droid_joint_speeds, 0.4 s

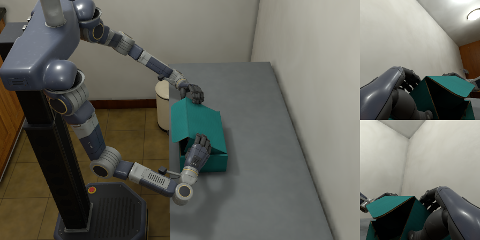R joints 24 22 -5 51 102 -93 -79, 497 -121 967, 5 93 -38, 52 30 80, 56, tips 15 11 125, 21 82 126, 4 81 125, -13 78 122, -28 79 110. L joints 59 48 -106 55 -2 68 75, 493 114 966, 8 -92 -38, -53 28 -80, 57, tips 15 -11 124, 21 -83 126, 4 -83 125, -13 -83 121, -27 -85 110. Torso joints 682. Base. Camera 415 -1113 2044, 2 72 -69, 100 -3 0

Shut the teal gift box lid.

[0.02, 0.01, 0.00, 0.00, -0.01, -0.02, 0.01, 0.42, 0.000, -0.003, 0.002, 0.001, 0.005, 0.000, 0.000, 0.003, 0.000, 0.000, 0.008, 0.000, 0.000, 0.006, 0.000, 0.00, 0.00, 0.00, 0.00, 0.00, 0.00, 0.00, 0.42, -0.003, 0.000, 0.000, 0.000, 0.000, 0.000, 0.000, 0.000, 0.000, 0.000, 0.000, 0.000, 0.000, 0.000, 0.000, 0.000, 0.000, 0.000, 0.000]
